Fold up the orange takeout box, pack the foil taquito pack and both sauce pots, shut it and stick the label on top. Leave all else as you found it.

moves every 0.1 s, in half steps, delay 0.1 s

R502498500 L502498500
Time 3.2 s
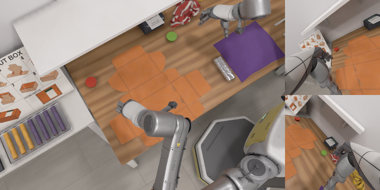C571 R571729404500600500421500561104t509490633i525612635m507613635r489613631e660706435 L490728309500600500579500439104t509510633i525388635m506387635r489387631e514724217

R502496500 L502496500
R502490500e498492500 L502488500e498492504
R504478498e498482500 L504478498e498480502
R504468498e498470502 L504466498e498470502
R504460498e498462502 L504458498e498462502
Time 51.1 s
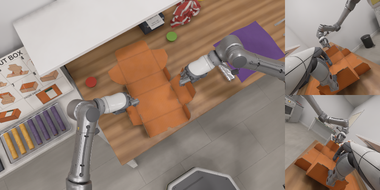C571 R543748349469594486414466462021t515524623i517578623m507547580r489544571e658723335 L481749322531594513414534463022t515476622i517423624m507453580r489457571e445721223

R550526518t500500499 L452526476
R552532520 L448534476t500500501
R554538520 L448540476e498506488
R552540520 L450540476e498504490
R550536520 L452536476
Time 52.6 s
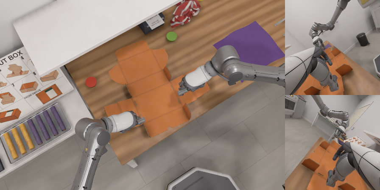C571 R543755341479597491411477461022t515524622i517578623m507547580r489544571e658724334 L488757305525596510412527462022t515476622i517423624m507453580r489457571e441724207

L562504490498500506500
L532500494
hold
R500500498
hold
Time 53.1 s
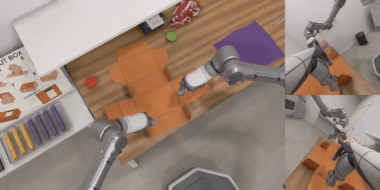C571 R543755341479597490411477461022t515524622i517578623m507547580r489544571e658724334 L498758303522597509411524462022t515476622i517423624m507453580r489457571e442725208

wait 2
Lt499503503i499496504
Lt497511509i498485510
Lt495524512i499473511
Lt495527508i501473506
Lt496522501i501485501
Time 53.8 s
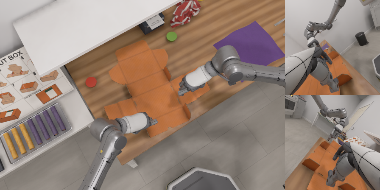C571 R543755341479597490411476461022t515524622i517578623m507547580r489544571e658724334 L498758303522597509411524462042t512488632i515406634m507453580r489457571e442725208

Li501493499
hold
hold
Ri500500501
Rt499498504i499504505
Rt497489510i498515511
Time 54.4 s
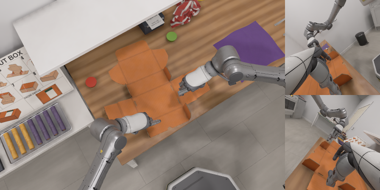C571 R543755341479597490411476461022t515524622i517578623m507547580r489544571e658724334 L498758303522597509411524462073t509510633i516389635m507453580r489457571e442725208

Rt495476512i499526511
Rt495473507i501527505
Rt496478501i501515500
Ri501507498
Ri500503499
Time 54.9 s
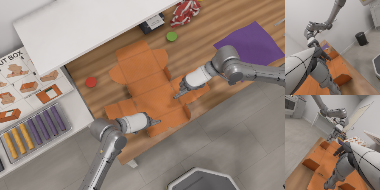C571 R543755341479597490411476461067t509495634i516609635m507547580r489544571e658724334 L498758303522597509411524462073t509510633i516389635m507453580r489457571e442725208

hold
hold
R460502496502500490500t500503501i500494502 L502500498500500502500t501497501i500502501
R422506494504498480500t501506501i500490502 Lt501494501i500505501
R402510493504498474500i500492501 L500502498498500504500t502491501i500508501
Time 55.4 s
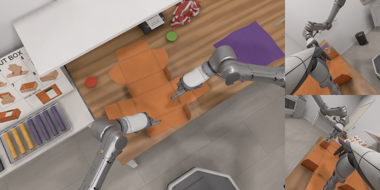C571 R538756340483598491410480461070t509491634i516609635m507547580r489544571e655724335 L498758303521597509410523462071t509508634i517390635m507453580r489457571e442725208

R410514493504500476500t501504500 L498502496t502490500i500509500
R426522492504500480500t501503499i500499499 L502500496498500504500t502491499i500510499
R442532492504500484500t501503500 L504498496498500504500t502491500i500510500
R458544494504500490500t500501500i500498500 L506498496498500506500t502491500i500510500
R474554498504500494500t500502500i500500501 Lt502490500i500510500
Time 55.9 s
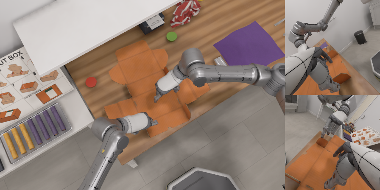C571 R519762339502600493408499460059t510499634i516602635m507547580r489544571e628722340 L498758303518598507410520462047t511493634i517406636m507453580r489457571e442724209

R488564498502500496500t500501500i500500501e476522490 L504500498500500504500t502490500i500510500
R496566498i500501500 L502500498500500504500t502490500i500511500
R500544498i500500499 L504500498498500504500t501491500i499511500
R502516498 L504500498498500504500t501493500i499505500
L504500498498500504500t499503500i500502500
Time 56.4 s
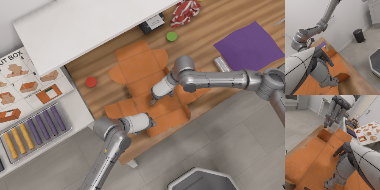C571 R517776339504600494409501460058t510500634i516602635m507547580r489544571e622727337 L498759303515599506409516461024t514478634i516423636m507453580r489457571e441723210

L502500496498500504500t500498500i501508499m500500499r500500499
L502500496498500504500t500501500i500502500m500500501r500500501
L502500496498500504500t501495500m500500501
L504500498498500504500i500501500m500500501r500500501
L504500498500500504500t501491499i501509498m500500497r500500498
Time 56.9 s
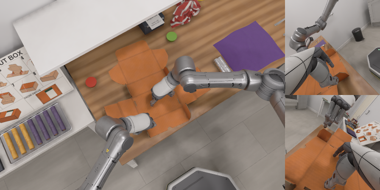C571 R517776339504600494408501460058t510500634i516602635m507547580r489544571e622728337 L498759302511599504409512461021t514476634i516425636m507453581r489457572e441722211

L504500498500500504500t500498500i500499500m500500499r501500500
hold
Lm500500502r500500501
Lm500500501
hold
hold
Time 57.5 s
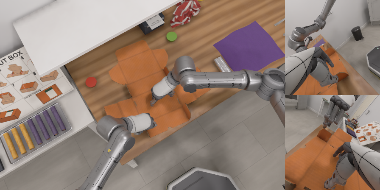C571 R517776339504600494408501460058t510500634i516602635m507547580r489544571e622728337 L498760302509599504409510461018t515473634i517425636m507453580r489457571e441722211

hold
hold
L502496498
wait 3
R502510498 L502512498
R500522498 L502524498
R500524498 L502532498
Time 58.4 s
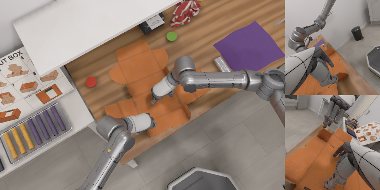C571 R517777339504600494408501460058t510500634i516602635m507547580r489544571e622728337 L499760302509599504409510461018t515473634i517425636m507453580r489457571e441722211

R502520498 L502532498
R504516498 L502532498
R504520498 L502528500
R502522498i500500501 L500518500
L500508500
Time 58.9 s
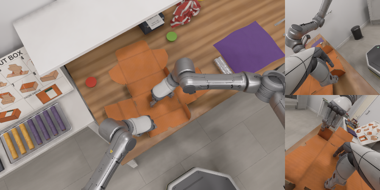C571 R516780339503600494409500460058t510500634i516602635m507547580r489544571e622730336 L499768302509599504408510461018t515473634i517425636m507453580r489457571e443727210

Rt500501500
hold
Rt500502500
hold
Ri499502499 L498500502
hold
R504522498
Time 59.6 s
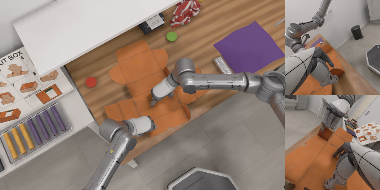C571 R516779339502600494408499460058t510499633i517601636m507547580r489544571e622730336 L499769302509599504408510461018t515473634i517425636m507453580r489457571e443727210

Rt500503501i499502500
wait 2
Lt501496500i500504500
R502522500t500503500 Lt501495500i500505500
L498500502t501495500i500506500
Ri499503499 Lt501496500i500506500
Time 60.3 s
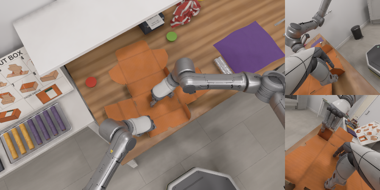C571 R516779339503600494408500460058t510500634i516601636m507547580r489544571e622730336 L499769302509599504408510461012t515470634i517429636m507453580r489457571e443727210

Lt500497500i500506500
Rt500504501 Lt500497500i500506500
Lt501496500i501506500
Lt501496500i501506500
Ri499503500 Lt501496500i501506500
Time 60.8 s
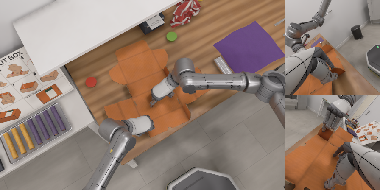C571 R516780339503600494408500460058t510500634i516602635m507547580r489544571e622730336 L498769302509599504408510461003t516464634i517438636m507453580r489457571e443727211

Lt501496500i501506499
Lt500496500
Lt501496500
Lt500498499i500503499
Rt501504500 Lt500492497i501510497m500500498r500499498
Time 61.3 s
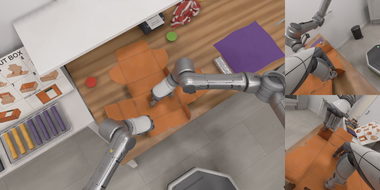C571 R516779339503600494408500460058t510500634i517602635m507547580r489544571e622730336 L498769302509599504408510461000t517460635i518443636m507453580r489457571e443727211

Lt501486495i502516494m500500496r500500497
Ri498503500 L502498500t501484494i503516493r500500497
Lt501483494i503516493m500500497r500500497
L502500500t501483494m500500497r500500497
L502500500t501484494m500500497r500500497
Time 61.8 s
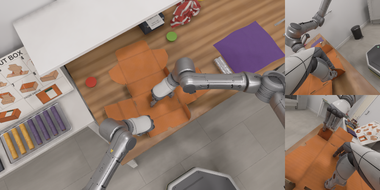C571 R516779339502600494408500460058t510500633i516602636m507547580r489544571e622730336 L499769302509599504409510461000t517459634i518445635m507453576r489456567e443727211

Lt501484494m500500497r500499497
L502498500t501484494m500500497r500499497
Ri498503499 L504498502t501484494m500500497r500499497
Lt501484494m500500497r500499497
L502500500t501484494m500499497
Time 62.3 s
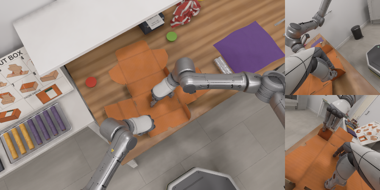C571 R516779339502600494409500460058t510500633i516602636m507547580r489544571e622730336 L499769303509599504408510461000t517459634i518445635m507453571r489455562e443727211

Ri498503499 L500498502t501484494r500499498
L498492508t501484494m500499498r500499499
Ri498503498 L496488514502500500500t501484494
L492486518504500502500t501484494
L490484524504500502500t501484494
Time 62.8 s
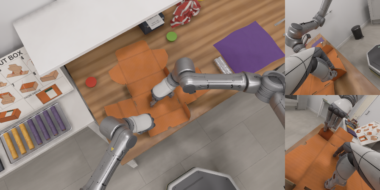C571 R516780339503600494409500459058t510500633i516602635m507547580r489544571e622730336 L499768304509599504408510461000t517459634i518445635m507452568r489454560e444727212

R502522498500502498500t501505501i499502500 L488484530506500502500t501484494
L488484536506500502500t501484494
L486488538506498502500t501484494
Ri501501501 L484494540506498502500t501484494
Ri502500501 L482502540506500502500t501484494
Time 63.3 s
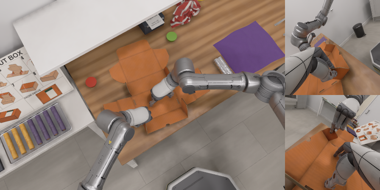C571 R516780339503600494408501460058t511501634i514603635m507547580r489544571e622730336 L495765313508599509409510461000t517459634i518445635m507452568r489454560e445725218

Rt500503501 L482510540506500504500t501484494
R504522496 L484516538506498504500t501485494
Rt500502501i502499501 L486520534506498504500t501485494
Ri503499501 L486524528506500502500t501485494
Rt500501500i503498500 L488526522506500502500t501485495
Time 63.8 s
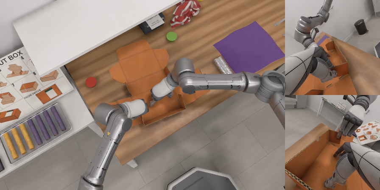C571 R516779339503600494408501461057t511502634i514603635m507547580r489544571e622730336 L492767322505599513408510461000t517458633i518445635m507452568r489454560e447726223

Rt500506500i502492501m500500499r500500499 L492526518t501485495
Rt500513500i502485501m500500496r500500497 L496524512502500502500t501485495
Rt500517500i502482501 L496520508502500502500t501485495
Rt500513501i502486502m500500497r500500497 L498516502t501485494
Rt500509501i502490502m500500497r500500497 Lt501485494
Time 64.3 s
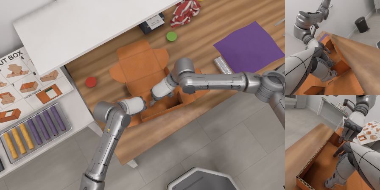C571 R516779339503600494408500461056t511502634i515601635m507547576r489544569e622730336 L490771326505599516408511461000t517459634i518445635m507452568r489454560e449728225

Rt500506500i502493501m500500497r500500497 L500510498t500485494
Rt500503500i502496500m500500497r500500497 Lt500485495
Rt500502500i502497500m500501498r500501498 Lt500485495
Rt499501500i501498500m500501500r500501500 Lt500485495
Ri501499501m500500502r500501502 L504502494t500492498i501508497
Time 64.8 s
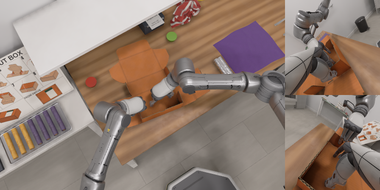C571 R516779339503600494408500461055t511502634i515600635m507548572r489544564e622730336 L490772326504599516408511461000t517459633i518445635m507452568r489454560e449728225

Rt499500500m500499503r500500503 L506494488498500500500t500500499i501500500
Ri501500501m500499503 L508488482496500498500t500500499i500499500
Rm500500503r500499502 L508484476494500498500t500501500
Rr500499502 L510482474i500499500
Rt499499500m500500502 L512482474496500498500t500501500i500499500
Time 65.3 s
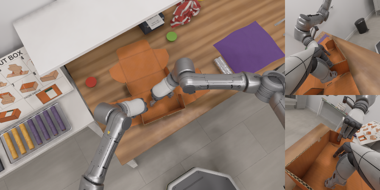C571 R516779339502600494408500461055t511502634i515600636m507547576r489544568e622730336 L491768322505599514409510461000t517461633i518443635m507452568r489454560e448727224

L512486474496500498500t499504500i499495500m500500501
Rm500500501r500500501 L508490478496500498500t498510500i498488500m500500502r500502505
R506522496504498498500m500500501 L504480490t498512500i498486500m500501508r500501506
R508522494510498502500 L494462508t498511500i499487500m500501505r500501506
R508524492516500504500 L486450526t499505500m500501508r500501506
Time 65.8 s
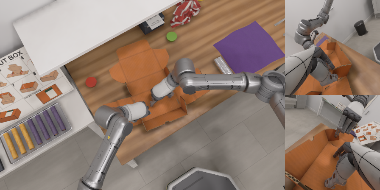C571 R516779339501600497408500460055t511502634i515600636m507547578r489543570e623730336 L493762318506599512409510461016t515473634i516429635m507453574r489455566e446724221

R508524492520500506500 L478458542m500500506e506468542
R508526490522500506500 L472472560t500499500r500501503e514468556
R508526490524500506500 L466488576502500502500r500500502
R508528492522500506500i502501500 L463500588r500500501
R508528492522500504500 L461506592
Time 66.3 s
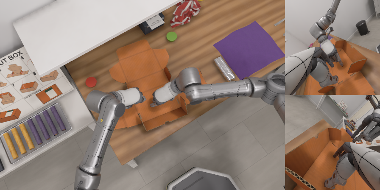C571 R516779338493599515408499460055t511502634i514600636m507547579r489543570e628733335 L486756332506599512408510461019t515474634i517425635m507453580r489456571e448718231

R508530492522500504500 L460512584
R508530492522500504500 L466520572502500502500
R506530492522500504500 L474528554
R506530492520502504500 L482536536
R506530494516502502500 L490542520
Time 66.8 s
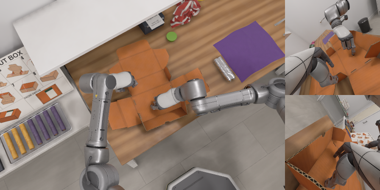C571 R517780337484592535408499460055t511502634i513601635m507547579r489543570e634740331 L478762351506599512408511461019t515474634i517425635m507453580r489456571e462715252

R506530496510502500500 L496548508
R504528496506502498500 L498540502
R504528498
hold
hold
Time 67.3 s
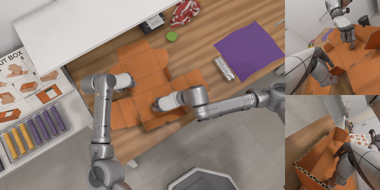C571 R517780337481589541408499460056t511501634i513600635m507547579r489543570e635742330 L477769352506599513408510461019t515474634i517425635m507453580r489456571e464717254

L500500498
R502528500498504494500 L500500502500502500500t500498500i499503500
R500528502498508494500 L500500510500504500500t501497500i500504500
R500528504 L502500514500506500500i500505500
R502528506498506494500 Lt500497501i500505500
Lt500497501i500505500
